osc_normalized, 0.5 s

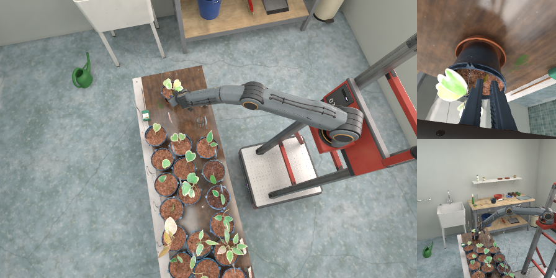R 743 -544 127, 27 -58 -77, 90 44 -1, 13. Camera 670 248 1543, -6 -30 -95, -98 22 -1

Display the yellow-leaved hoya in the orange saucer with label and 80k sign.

[-0.083, 0.176, 0.232, 0.000, 0.000, 0.000, 0.62]
